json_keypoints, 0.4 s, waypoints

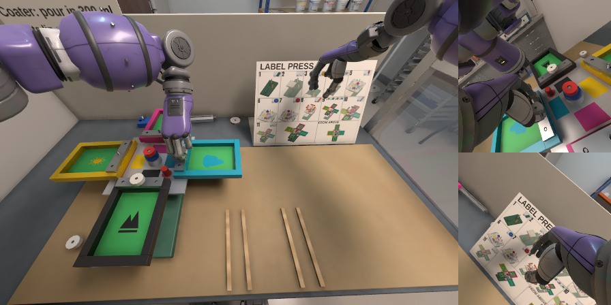R 618 -304 228, 0 0 -100, 97 25 0, 39, tips 15 20 124, 24 73 125, 6 74 125, -10 40 66. L 458 113 152, 0 0 -100, 100 -1 0, 19, tips 25 -33 123, 23 -68 125, 6 -66 124, -10 -40 61. Base. Head -3 50. Camera 177 -4 462, 65 -3 -76, -4 -100 0
{"right": {"points": [618.0, -304.4, 347.7, 589.3, -311.7, 227.7, 646.3, -296.8, 227.7], "thumb": [14.9, 19.8, 124.1], "index": [23.6, 73.4, 124.9], "middle": [5.9, 74.1, 125.3], "ring": [-9.7, 40.3, 65.8]}, "left": {"points": [458.5, 113.5, 272.1, 477.8, 112.8, 152.1, 438.9, 113.2, 152.2], "thumb": [24.9, -32.9, 123.2], "index": [23.2, -68.1, 124.9], "middle": [5.6, -65.6, 124.3], "ring": [-10.2, -40.4, 61.5]}, "base": [0.0, 0.0, 0.000], "head": [-0.044, 0.868]}

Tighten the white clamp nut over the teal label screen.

{"right": {"points": [617.8, -304.0, 348.7, 589.0, -311.4, 228.7, 646.4, -296.4, 228.7], "thumb": [15.1, 19.3, 124.1], "index": [23.6, 73.5, 124.9], "middle": [5.9, 74.2, 125.3], "ring": [-9.7, 40.3, 65.9]}, "left": {"points": [458.1, 114.1, 273.4, 468.7, 110.0, 153.4, 448.4, 118.1, 153.3], "thumb": [18.2, -60.3, 111.6], "index": [21.9, -51.3, 119.9], "middle": [5.4, -52.6, 119.3], "ring": [-10.2, -41.4, 57.9]}, "base": [0.0, -0.1, 0.000]}
